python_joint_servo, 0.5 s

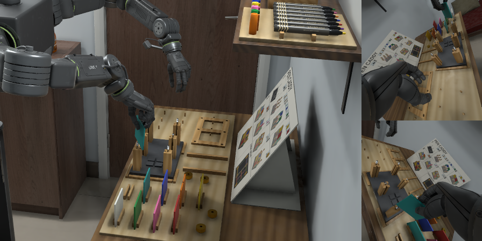R joints 108 51 -117 130 54 -53 67, 456 -117 184, 0 0 -100, 90 44 0, 0, tips 13 33 104, 20 45 105, 6 46 105, -9 36 47, -18 35 43. L joints 99 67 -111 108 98 -40 -14, 504 235 161, 0 0 -100, -63 77 0, 32, tips 13 -17 104, 20 -61 105, 5 -62 106, -9 -34 55, -18 -32 50. Torso joints 785. Base. Camera 726 -1442 868, -11 89 -44, 99 14 4
right.servo_j([1.880, 0.899, -2.047, 2.270, 0.951, -0.919, 1.172])
right.gripper.move(0.000)
right.move_thumb(0.013, 0.033, 0.104)
right.move_index(0.020, 0.045, 0.105)
right.move_middle(0.006, 0.046, 0.105)
right.move_ring(-0.009, 0.036, 0.047)
right.move_little(-0.018, 0.035, 0.043)
left.servo_j([1.723, 1.163, -1.939, 1.888, 1.710, -0.702, -0.253])
left.gripper.move(0.032)
left.move_thumb(0.013, -0.017, 0.104)
left.move_index(0.020, -0.061, 0.105)
left.move_middle(0.005, -0.062, 0.106)
left.move_ring(-0.009, -0.034, 0.055)
left.move_little(-0.018, -0.032, 0.050)
torso.move(0.785)
base.move(0.000, 0.000, 0.000)

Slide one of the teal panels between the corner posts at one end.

right.servo_j([1.829, 0.516, -2.004, 1.877, 1.570, -0.547, 0.206])
right.move_thumb(0.015, 0.041, 0.101)
right.move_index(0.019, 0.040, 0.103)
right.move_middle(0.005, 0.042, 0.104)
right.move_ring(-0.009, 0.035, 0.047)
left.servo_j([1.724, 1.165, -1.939, 1.890, 1.711, -0.703, -0.253])
left.move_thumb(0.012, -0.016, 0.104)
left.move_little(-0.018, -0.033, 0.049)
